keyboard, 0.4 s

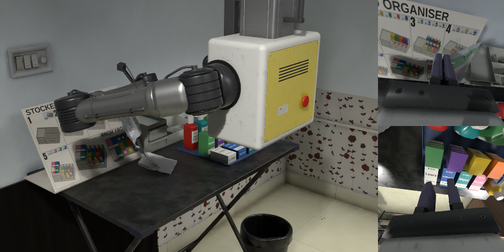R 94 528 1719, 0 100 -1, 35 1 94, 26. L -255 455 1610, -69 42 59, 65 0 76, 2. Base. Camera 1467, 0 33 94, 100 1 0

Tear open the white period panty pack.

L> a13 r11 w8 z2
